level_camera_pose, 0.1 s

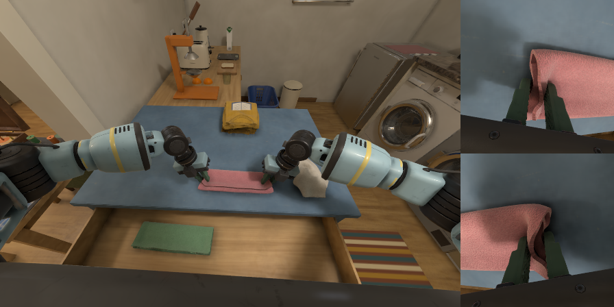R 140 516 321, -29 96 2, 96 29 -6, 19. L -102 516 335, 30 96 -1, 95 -30 -5, 19. Base. Head 3 48. Camera 1334, 0 74 67, 100 0 0
R535629330471596502596529494019 L474629334530596499595470495019 B500500500 E500500

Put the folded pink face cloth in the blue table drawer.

R534629330470595502595530494014 L475630334531595499595469495013
